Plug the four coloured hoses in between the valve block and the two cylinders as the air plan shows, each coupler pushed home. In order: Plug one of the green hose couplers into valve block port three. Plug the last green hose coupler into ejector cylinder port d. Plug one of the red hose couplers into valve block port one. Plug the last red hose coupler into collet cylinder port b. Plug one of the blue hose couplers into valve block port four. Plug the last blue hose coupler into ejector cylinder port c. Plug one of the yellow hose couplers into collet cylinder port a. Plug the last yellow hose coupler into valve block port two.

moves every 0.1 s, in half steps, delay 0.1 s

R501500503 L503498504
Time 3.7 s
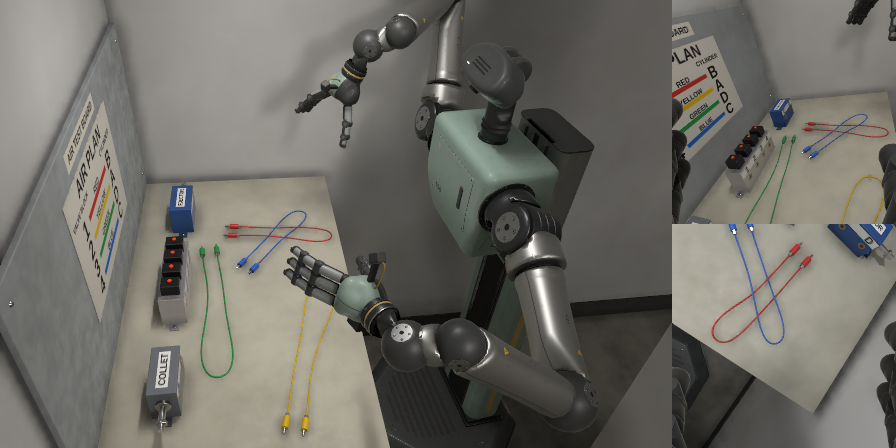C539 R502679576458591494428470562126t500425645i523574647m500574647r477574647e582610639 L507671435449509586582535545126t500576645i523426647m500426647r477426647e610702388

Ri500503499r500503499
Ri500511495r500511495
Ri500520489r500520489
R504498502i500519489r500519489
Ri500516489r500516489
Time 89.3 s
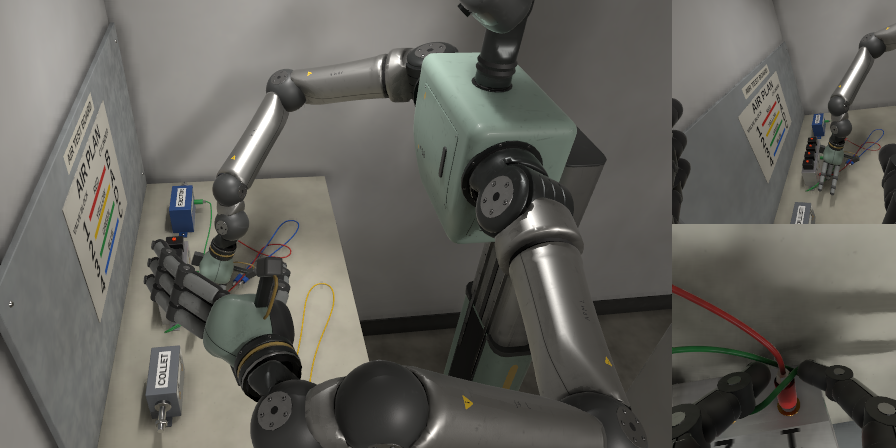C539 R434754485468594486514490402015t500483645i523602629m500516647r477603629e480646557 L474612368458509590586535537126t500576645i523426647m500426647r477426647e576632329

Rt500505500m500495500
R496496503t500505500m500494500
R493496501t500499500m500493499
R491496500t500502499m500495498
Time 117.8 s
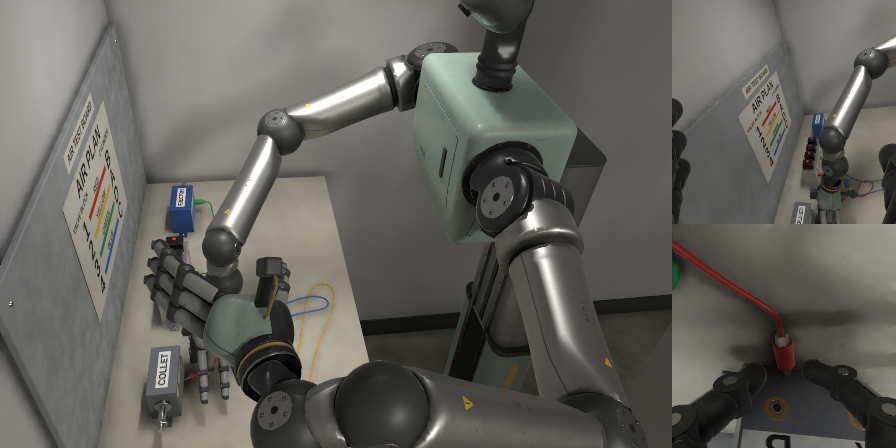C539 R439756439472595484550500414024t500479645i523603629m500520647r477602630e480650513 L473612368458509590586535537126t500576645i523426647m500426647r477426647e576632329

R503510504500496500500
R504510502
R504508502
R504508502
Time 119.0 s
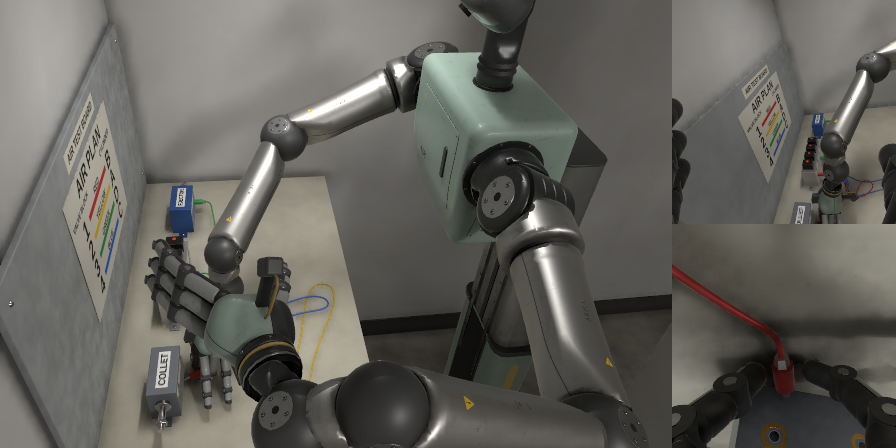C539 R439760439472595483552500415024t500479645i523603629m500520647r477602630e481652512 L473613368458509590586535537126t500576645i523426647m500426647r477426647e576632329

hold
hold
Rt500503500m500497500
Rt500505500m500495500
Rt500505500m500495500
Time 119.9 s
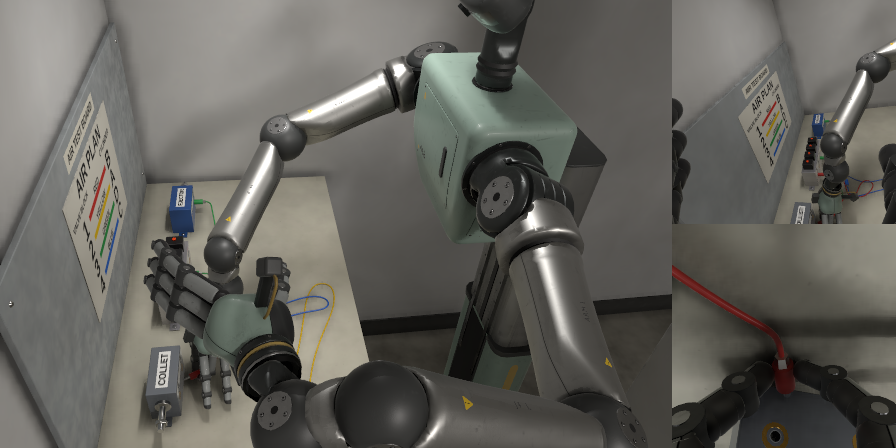C539 R439760439472595483552500415011t500485645i523603629m500513647r477602630e481652512 L474612368458509590586535537126t500576645i523426647m500426647r477426647e576632329

Rt500506497i500499501m500490495r500499501
Rt500511495i500495504m500482491r500496504
Rt500515493i500494505m500478489r500494505
Rt500514494i500494505m500479490r500493506
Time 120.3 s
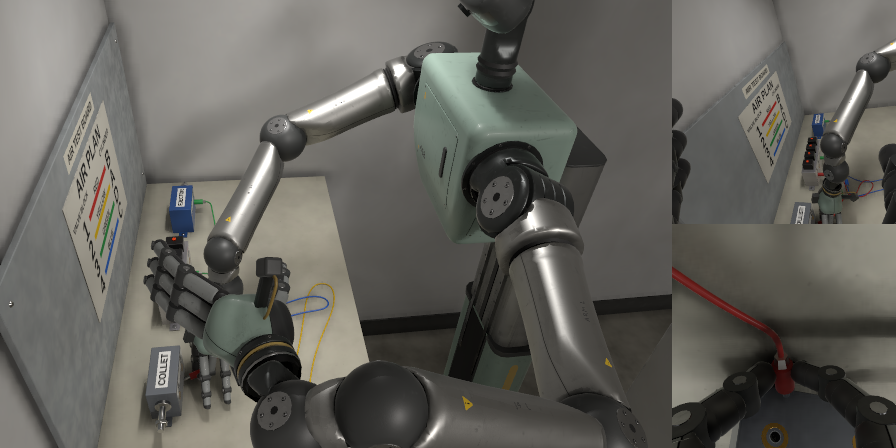C539 R439760439472595483552500415008t500486644i523598633m500511646r477599633e481652512 L473612368458509590586535537126t500576645i523426647m500426647r477426647e576632329

Ri500494505r500494505
Rt500509496i500494505m500486494r500494505
Rt500505498i500493505m500492497r500494504
hold
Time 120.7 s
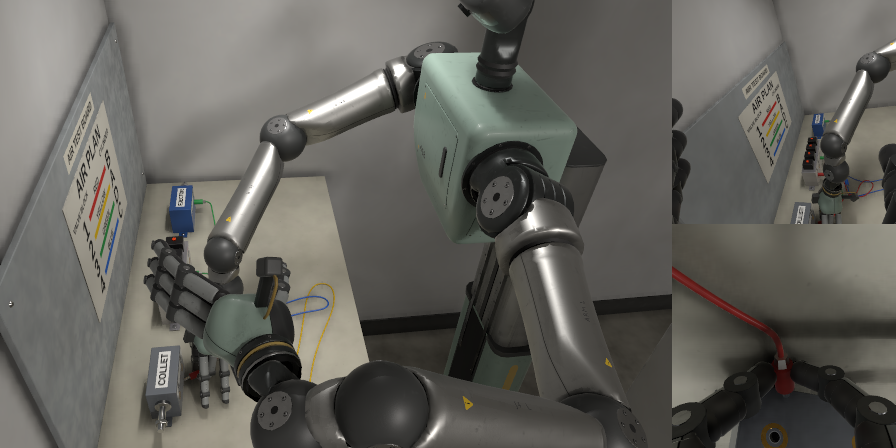C539 R439760439472595483552500415009t500486644i523592638m500512646r477591639e481652512 L473612368458509590586535537126t500576645i523426647m500426647r477426647e576632329

R501490503t500506498r500497502
R501476503i500497502r500496503
R510464503496510498500
R527454505491528495500r500499501
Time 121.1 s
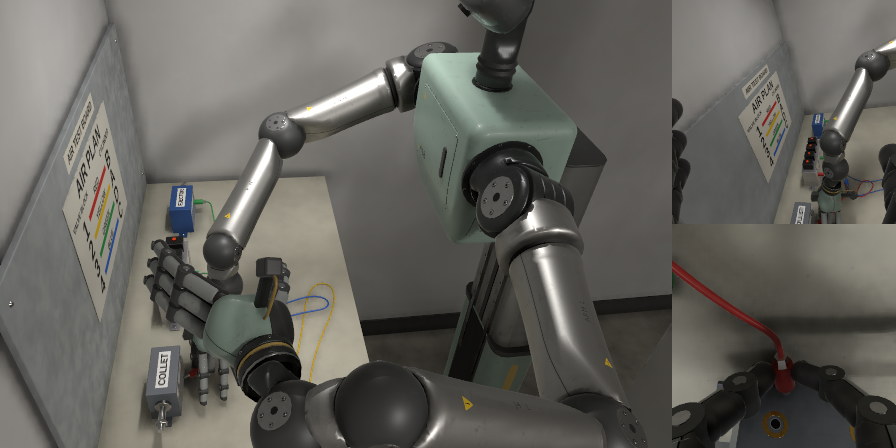C539 R440756439473595483550499413009t500485645i523588641m500512646r477587641e480650514 L473612368458509590586535537126t500576645i523426647m500426647r477426647e576632329

R531462505487542495500r500502499
R522484505487542495500t500507497m500490496
R510502503490530497500t500508497m500488495
R494504499496514500500t500510496m500486494
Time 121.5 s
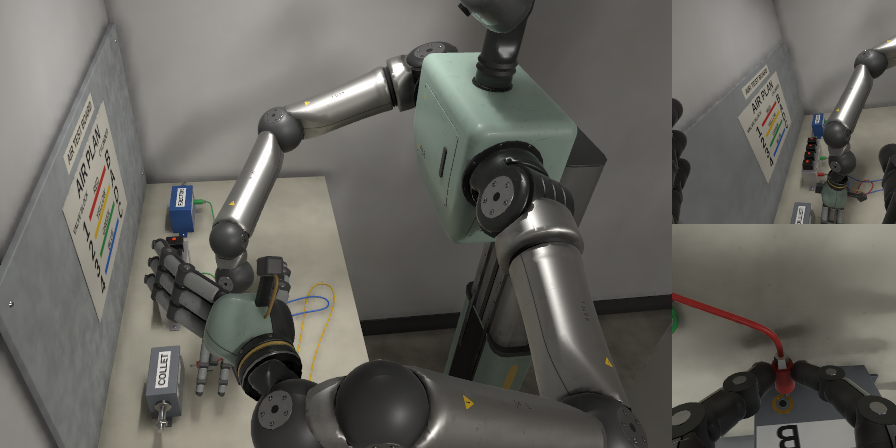C539 R444752439471594483524490403009t500485644i523587641m500512646r477588640e479652519 L474612368458509590586535537126t500576645i523426647m500426647r477426647e576632329

R488502501500504500500t500506498m500491497
hold
hold
hold
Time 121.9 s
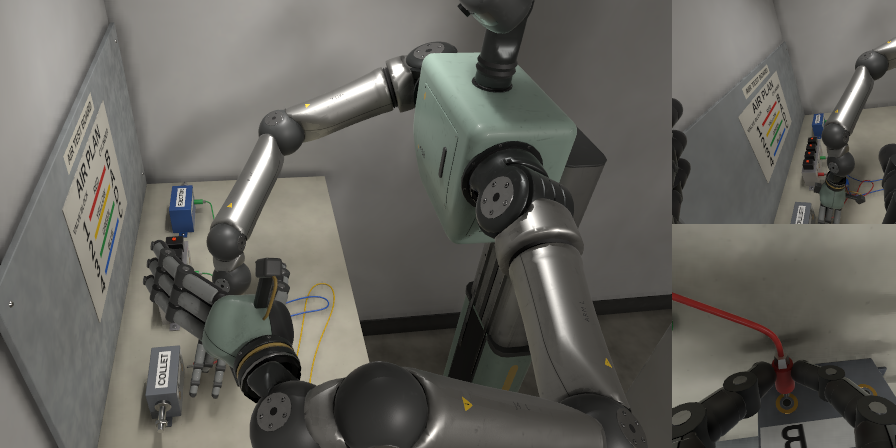C539 R442752439470594483522490403009t500485645i523587641m500512646r477589640e480652518 L473612368458509590586535537126t500576645i523426647m500426647r477426647e576632329

hold
R502498501
hold
R500498500
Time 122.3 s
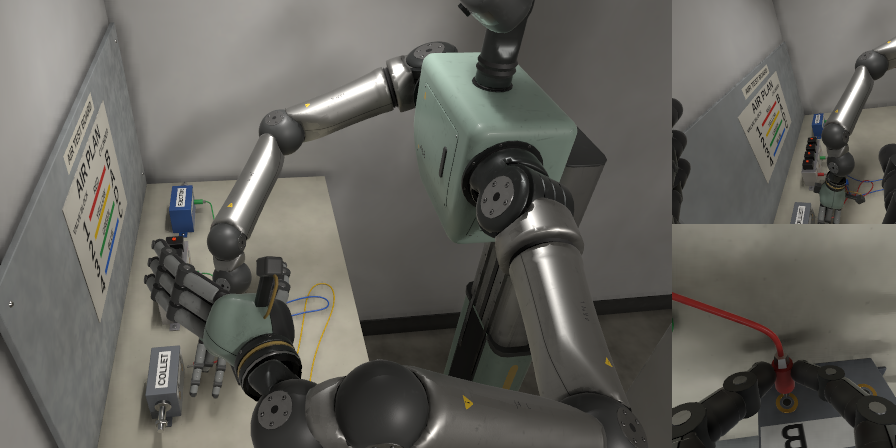C539 R442752439470594483522490403009t500485645i523587641m500512646r477589640e480652518 L473612368458509590586535537126t500576645i523426647m500426647r477426647e576632329

R497498501
R495498502
hold
R497498501
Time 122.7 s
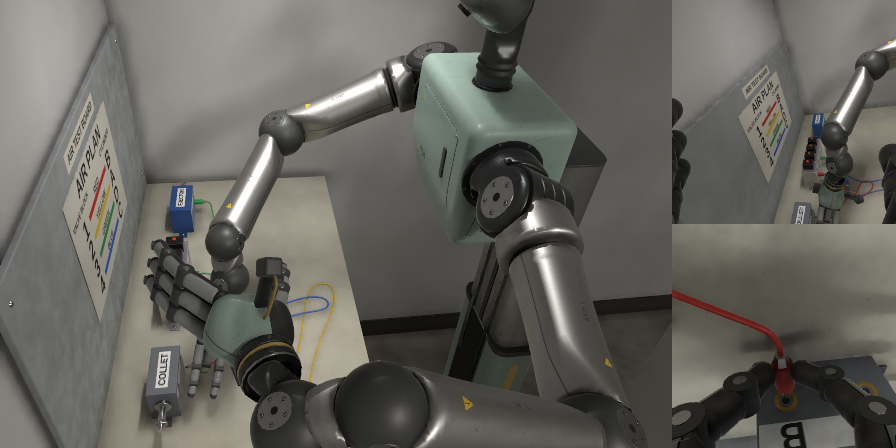C539 R441752439470594483522490403009t500485645i523587641m500512646r477589640e480652517 L473612368458509590586535537126t500576645i523426647m500426647r477426647e576632329

R493498501
R493498501
R496496500
R496496503
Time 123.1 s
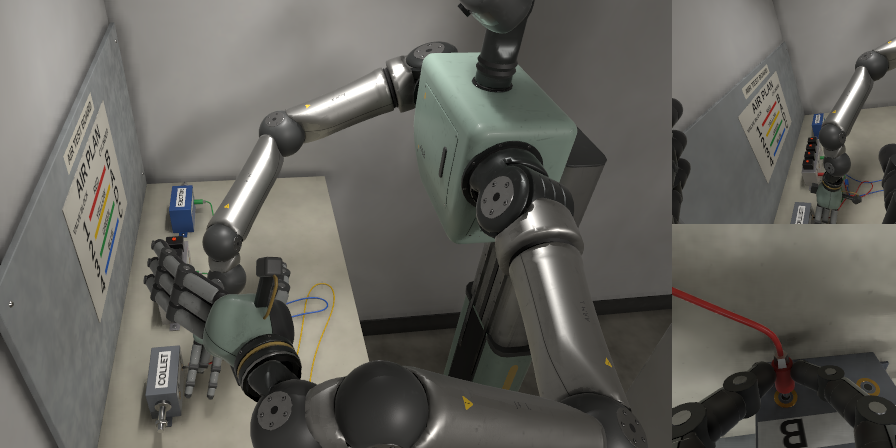C539 R439752438470594483522490403009t500485645i523587641m500512646r477589640e480652516 L473612368458509590586535537126t500576645i523426647m500426647r477426647e576632329

R496498503
R496498503
R496498503
R495498502t500507497m500490495
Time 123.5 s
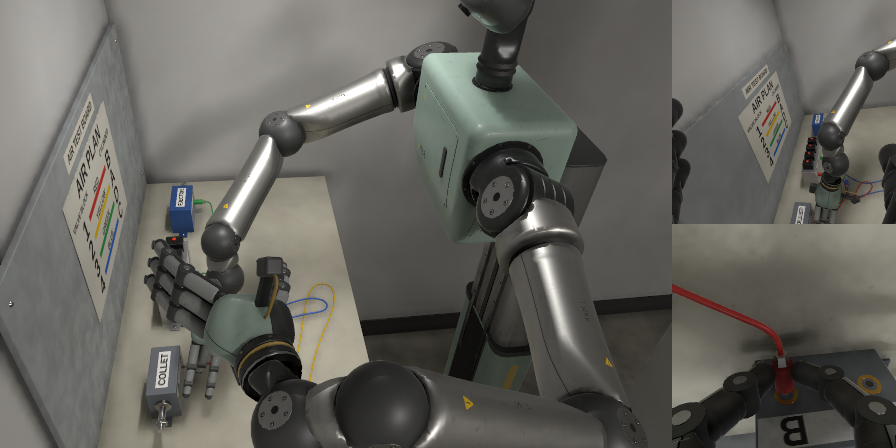C539 R439752438471594483522490403009t500485645i523587641m500512646r477589640e480652516 L474612368458509590586535537126t500576645i523426647m500426647r477426647e576632329

R493498501t500509497i500501499m500487495
Rt500510496m500485494
R501498503t500512495i500499500m500483492
Rt500512495i500497502m500482492
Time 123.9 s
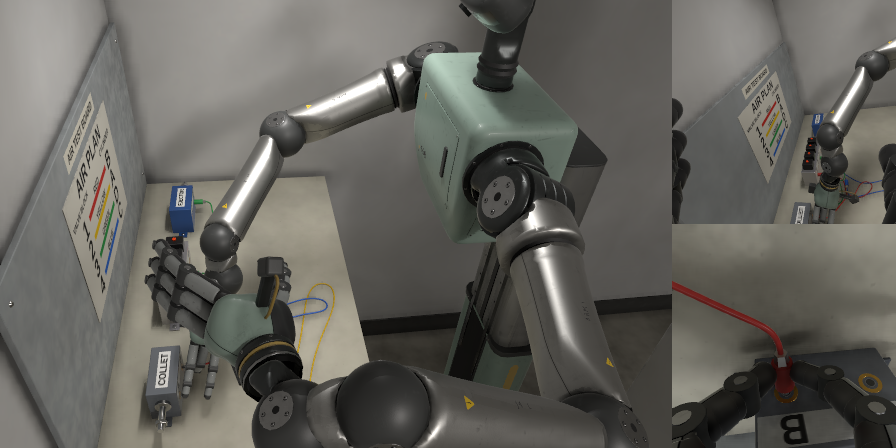C539 R438752438471594483522490403008t500486644i523587641m500511646r477589640e480652516 L474612368458509590586535537126t500576645i523426647m500426647r477426647e576632329

Rt500513494i500496502m500482491
Rt500513495
hold
Ri500498501
Rt500510496i500498501m500485494
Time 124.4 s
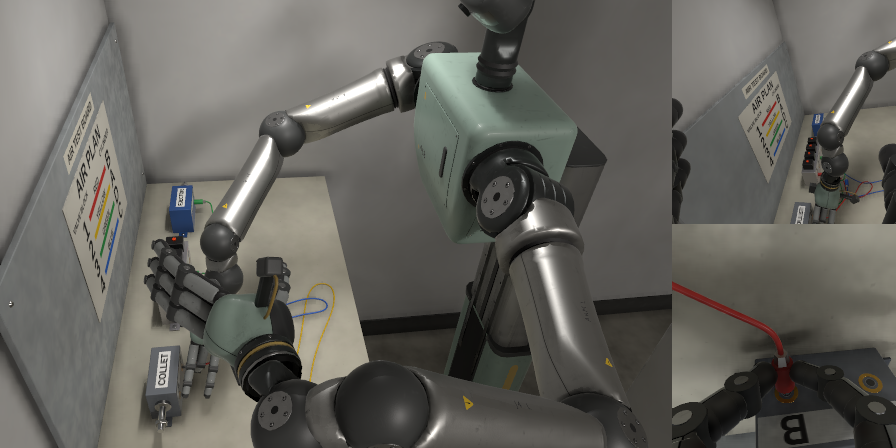C539 R438752438470594483522490403007t500486644i523582644m500511646r477589640e480652516 L474612368458509590586535537126t500576645i523426647m500426647r477426647e576632329

R502498501t500504499i500499500m500494498
R504498502t500499500i500501500m500501500
Ri500502499
Rt500499499
R510500503m500500499
R516504504t500497500m500502500
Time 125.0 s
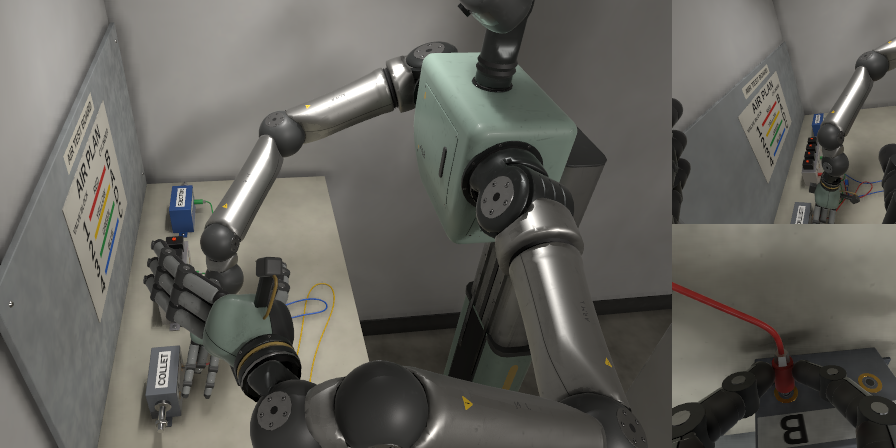C539 R439752438470594483522490403011t500484645i523583643m500513646r477589640e480652516 L473612368458509590586535537126t500576645i523426647m500426647r477426647e576632329

R516506504t500496500m500504500
R512506504m500503500
Rt500499500i500501499r500501499
R503500504i500510494m500501500r500507495
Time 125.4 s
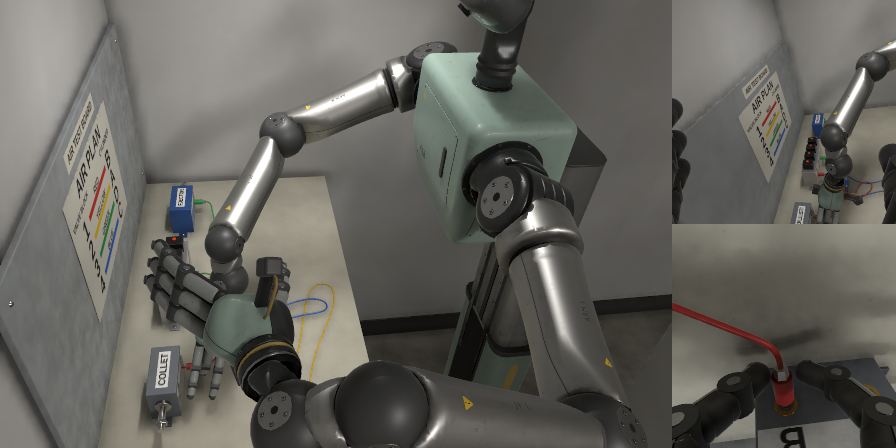C539 R441754438470594483522490403018t500481644i523583643m500516646r477589640e480653517 L474612368458509590586535537126t500576645i523426647m500426647r477426647e576632329

Ri500513491m500501500r500508494
Ri500513491r500508494
Ri500512491m500500501r500508493
Rt500504500m500496500
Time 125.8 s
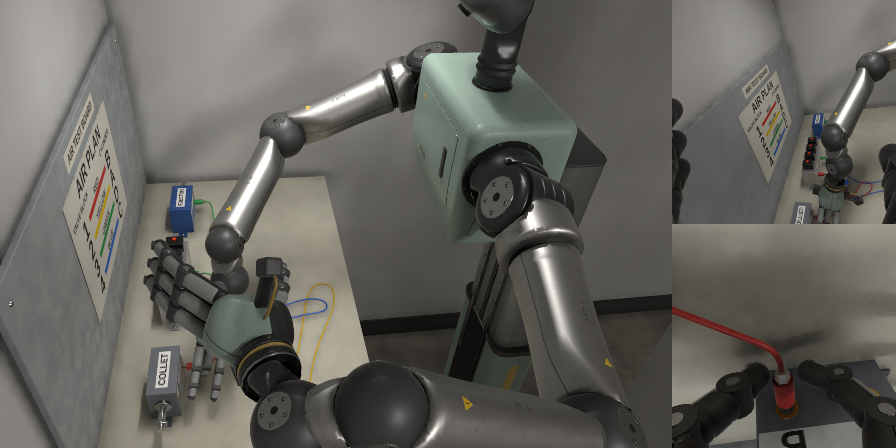C539 R441754438470594483522490403018t500481644i523596634m500517646r477596635e480653517 L473612368458509590586535537126t500576645i523426647m500426647r477426647e576632329

R501498503
R499498502m500495500
Rt500504500m500495500
R498496499t500501500m500495500
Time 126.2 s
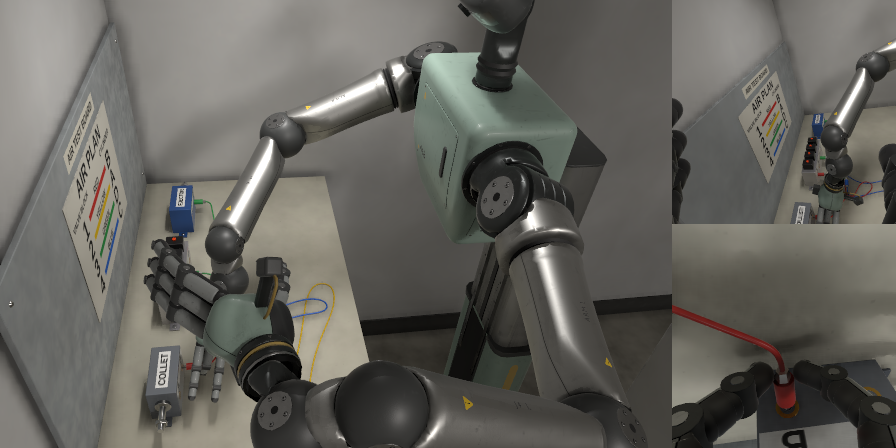C539 R441754438470594483522490403011t500484645i523603629m500513647r477599632e480653517 L473612368458509590586535537126t500576645i523426647m500426647r477426647e576632329

R495494497t500502499m500495498
R492494498t500510496i500497502m500484492r500501499
R489494499t500519491i500494505m500473484r500498502
R487494500t500527486i500494505m500464476r500495504
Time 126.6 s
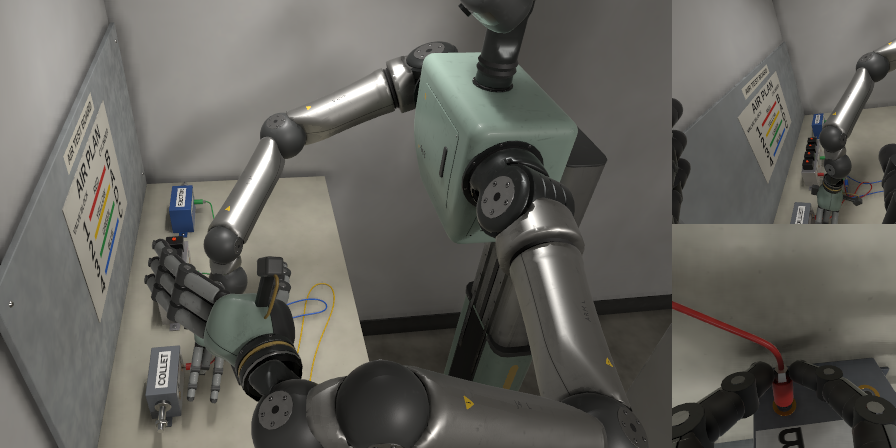C539 R440753438471594483522490403007t500485644i523600631m500510646r477599633e481653515 L474612368458509590586535537126t500576645i523426647m500426647r477426647e576632329

R484494501t500527485i500494505m500464475r500494505
R482492500i500494505r500494504
R480492499i500493505r500495504
R477492497i500493505
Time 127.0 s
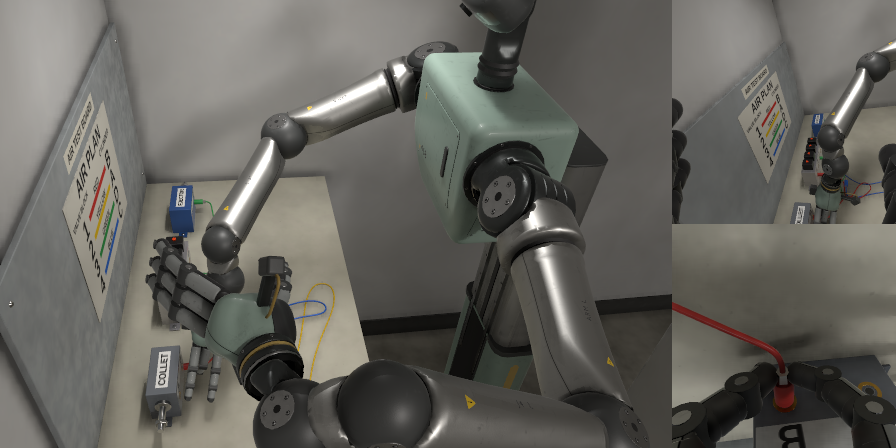C539 R439753438471594484522490403005t500487644i523594637m500509645r477591639e481653514 L474612368458509590586535537126t500576645i523426647m500426647r477426647e576632329

R477492497
hold
R480490499
Rt500525486m500463475r500499500
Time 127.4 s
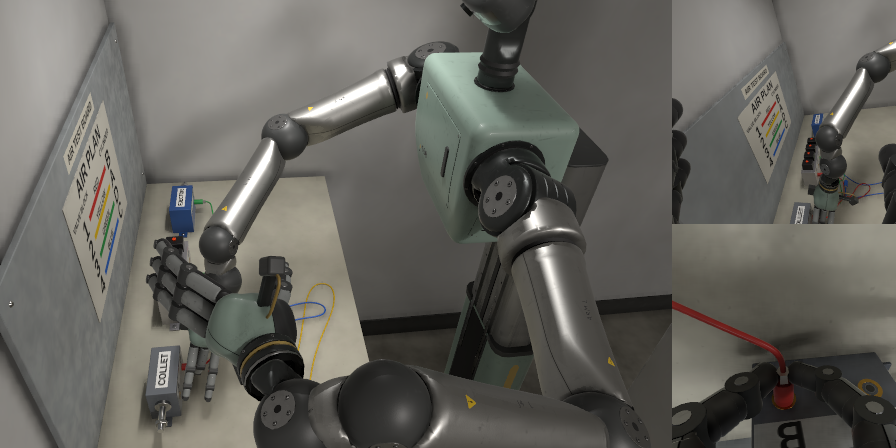C539 R438753438472595484522490403005t500487644i523588641m500509645r477590640e481653514 L474612368458509590586535537126t500576645i523426647m500426647r477426647e576632329

hold
Rt500520489i500501500m500469481r500499500
R488492501t500508497m500487495r500501500
R499496502t500499500m500500501r500500501
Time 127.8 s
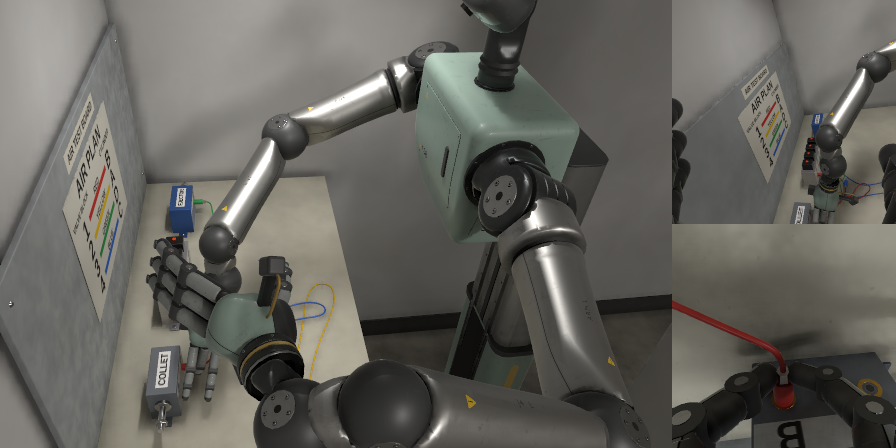C539 R438753437472594484522490403006t500486644i523588641m500510646r477589640e481653514 L474612368458509590586535537126t500576645i523426647m500426647r477426647e576632329

R499496502m500501500r500501500
R499494502
R503478504t500500499i500501500m500500499
R509460509t500498499m500502499
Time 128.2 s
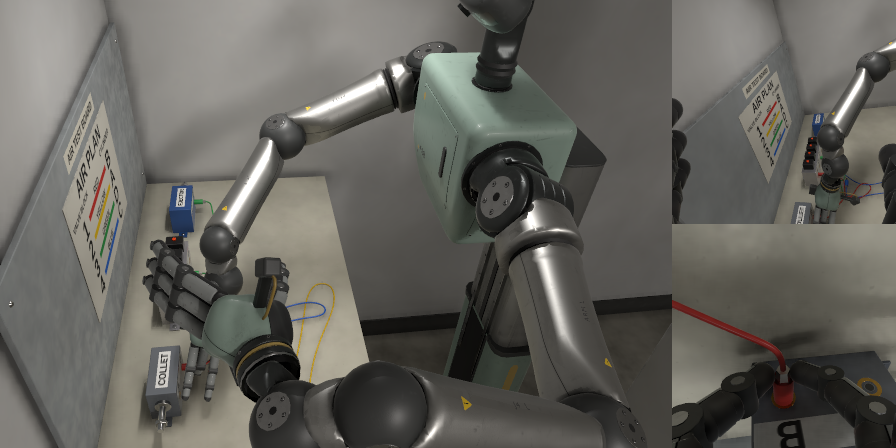C539 R438752437471594483522490403010t500485644i523587641m500512646r477589640e480652516 L473613368458509590586535537126t500576645i523426647m500426647r477426647e576632329

R523452534500502500500t500494500i500505497m500506500r500504497
R536454561502506501500i500509493m500507501
R542462580504508502500t500496501i500509493m500506501r500510492e486480570
R545474591505510503500t500498501i500509493r500510492
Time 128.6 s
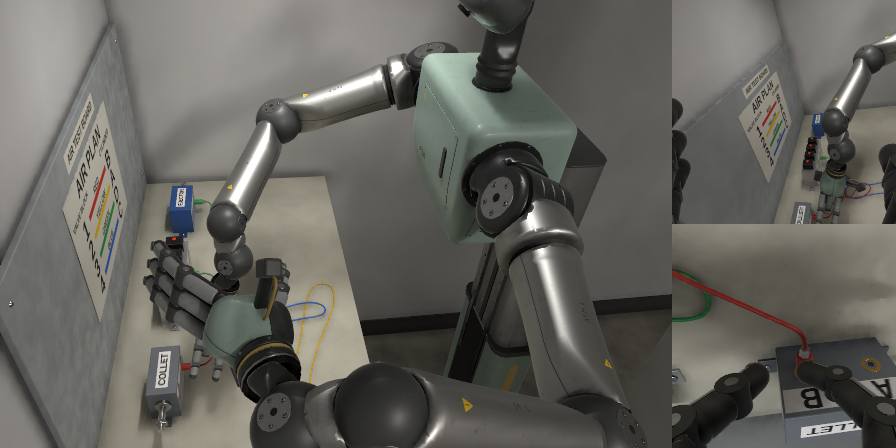C539 R445742449469594485518491402020t500480644i523594636m500518646r477591639e477648529 L473612368458509590586535537126t500576645i523426647m500426647r477426647e576632329

R547484596506512501500i500508494
R545488595504512500500
R545490595506512501500i500503497r500503497
R544492593506512501500i500501499r500504497e507492560
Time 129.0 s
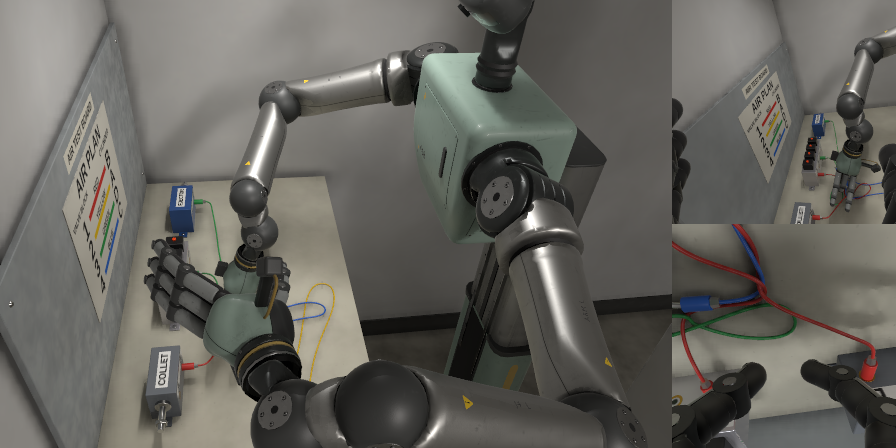C539 R455739469467594492510495401023t500479645i523602630m500519646r477596635e478647546 L473612368458509590586535537126t500576645i523426647m500426647r477426647e576632329

R540494584506510501500i500501499e507490551
R536494575507510499500i500503497e507492538
R526494554504510500500i500503497r500504496e504490522
R516496533503508499500r500504496e500488509
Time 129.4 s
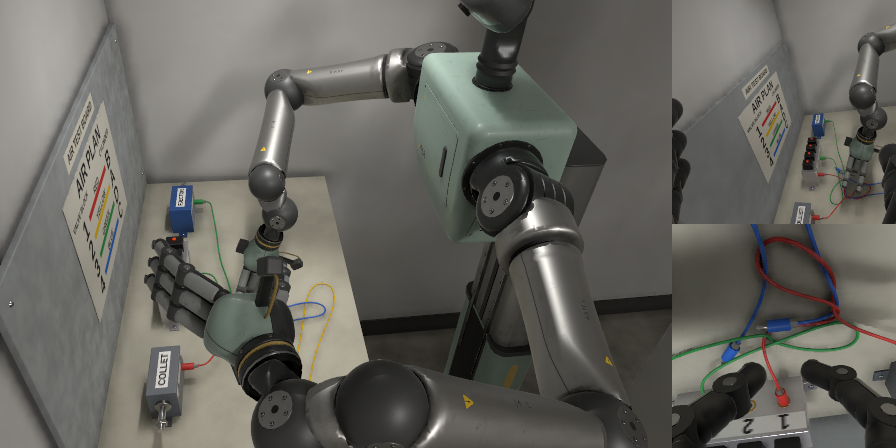C539 R462738485466594498502498400023t500479645i523601631m500519646r477599633e479645556 L474612368458509590586535537126t500576645i523426647m500426647r477426647e576632329

R509498518503504499500e497490501
hold
hold
hold
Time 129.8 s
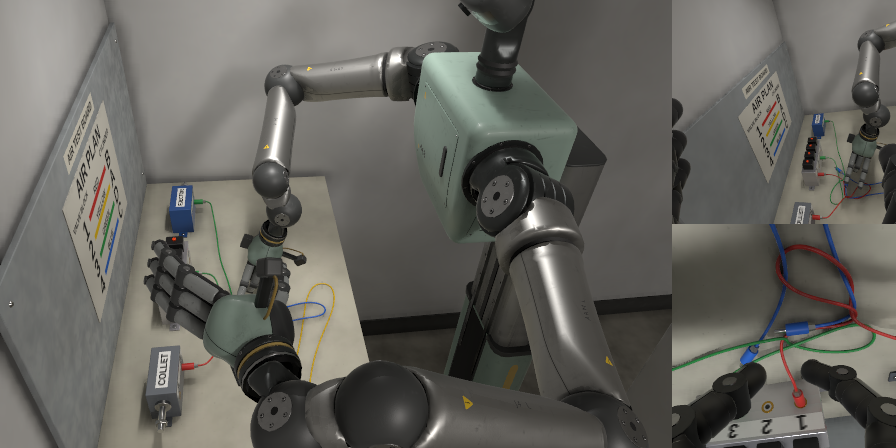C539 R463738487466594500500500400023t500479645i523601631m500519646r477598633e479644556 L473613368458509590586535537126t500576645i523426647m500426647r477426647e576631329

R486506513t500498500m500502500
R468516526499498502500m500503500
R448534540501496503500
R436546546501494503500
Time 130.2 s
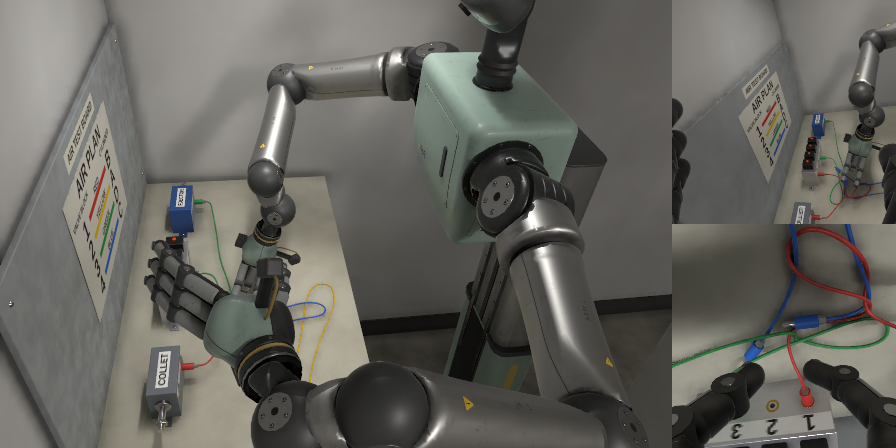C539 R456742492465594499502500400027t500477645i523601631m500522646r477598633e481644561 L474612368458509590586535537126t500576645i523426647m500426647r477426647e576632329

R436552546499494502500
R449550537499496502500
R472544524499496502500
R491530509499496502500
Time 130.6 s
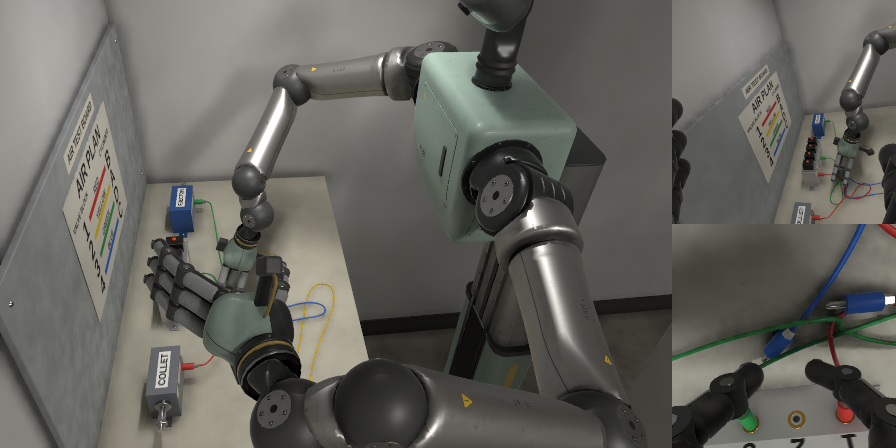C539 R445753499465594498505500400028t500477645i523601631m500522646r477598633e484648565 L473612368458509590586535537126t500576645i523426647m500426647r477426647e576631329

R501514503
hold
R501500503
hold
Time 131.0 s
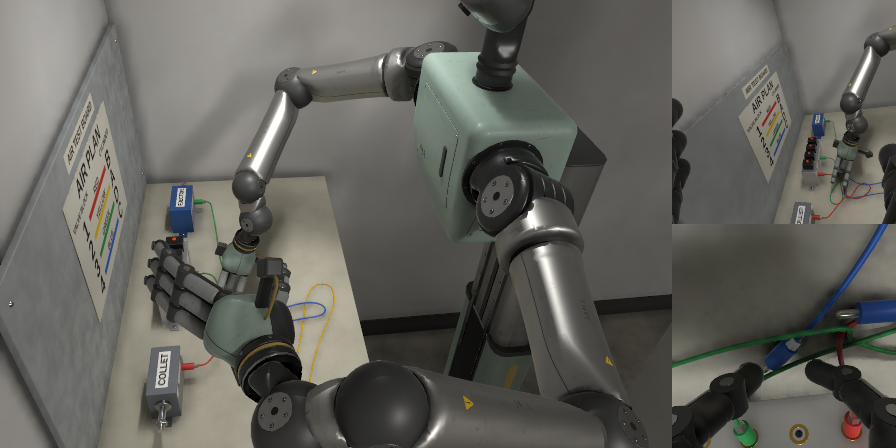C539 R444755499464593498506500400028t500477645i523601631m500522646r477598633e484649565 L474612368458509590586535537126t500576645i523426647m500426647r477426647e576631329

hold
R501502503500498500500
R504506502500494500500
R504510502499492502500
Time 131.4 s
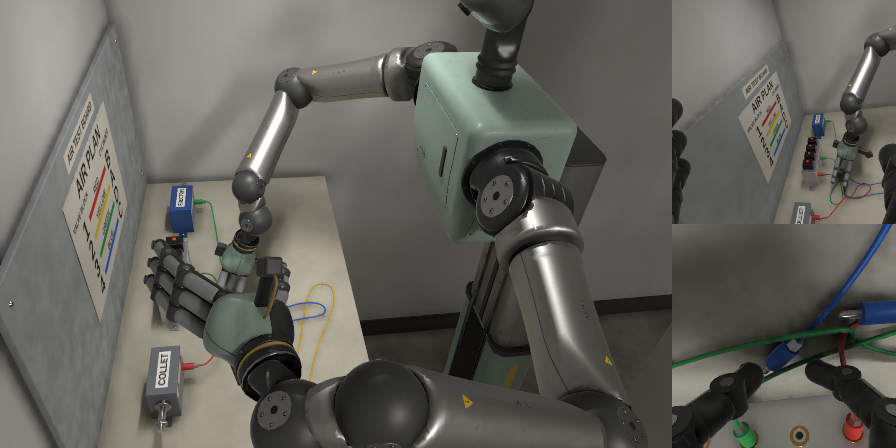C539 R445756499464593497509500400028t500477645i523601631m500522646r477598633e484649565 L473612368458509590586535537126t500576645i523426647m500426647r477426647e576631329

R503510504499492502500e498498499
R501510503500494500500
R502510501
R504510502
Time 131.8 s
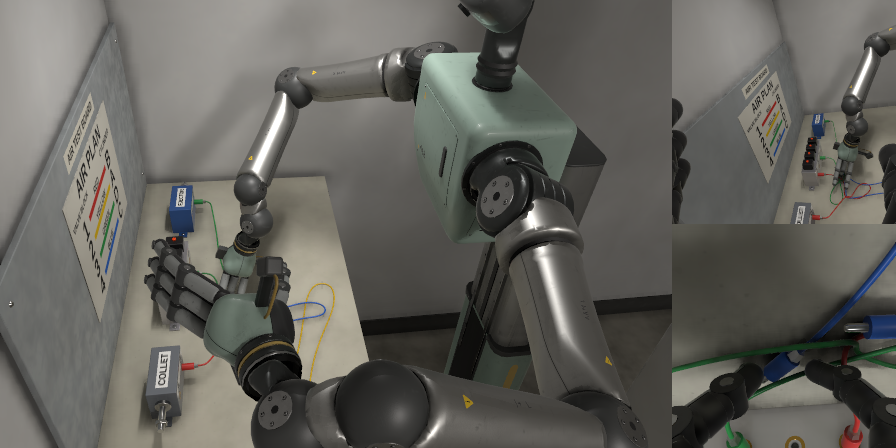C539 R444759499464593496512500401028t500477645i523601631m500522646r477598633e484649565 L474612368458509590586535537126t500576645i523426647m500426647r477426647e576632329

R504510502
R501508503
R501508503
R501498503
